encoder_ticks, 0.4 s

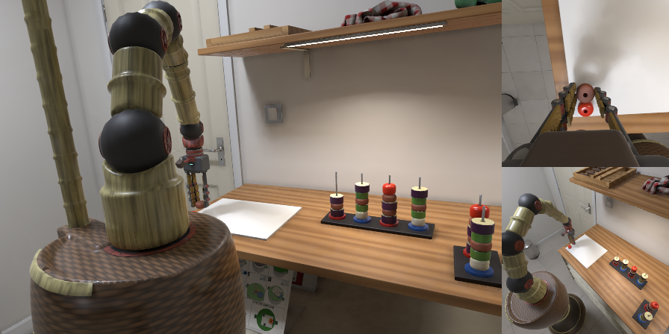R joints -40 28 32 83 0 35 31, 493 393 67, 1 0 -100, 16 -99 0, 39. Torso joints 310. Base. Camera -320 -594 482, 73 65 -23, 65 -76 -8
1590,2371,2417,2998,2045,2443,2402,39,310,0,0,2048

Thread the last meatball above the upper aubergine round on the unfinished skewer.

1684,2317,2409,3032,2047,2475,2307,39,310,0,0,2048
